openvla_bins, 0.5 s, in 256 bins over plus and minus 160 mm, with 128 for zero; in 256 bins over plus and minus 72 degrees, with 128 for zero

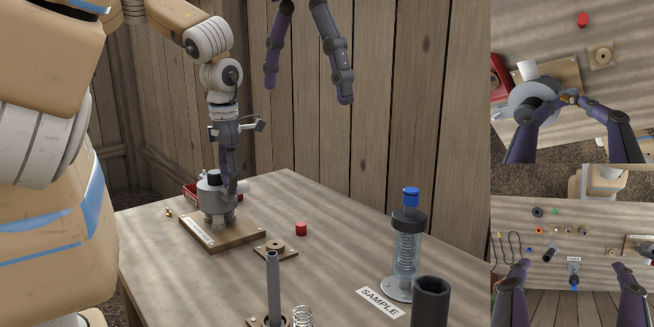R 69 -95 510, 6 94 32, -49 -26 84, 126, tips 0 -74 146, 0 74 147. L -34 46 913, 6 95 32, 31 29 -91, 17, tips 0 17 146, 0 -17 146. Base. Camera 1296, -6 -94 -33

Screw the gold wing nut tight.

128 128 128 128 128 128 255 128 128 128 128 128 128 128 128 128 128 129 128 33 128 128 128 128 128 128 128 128 128
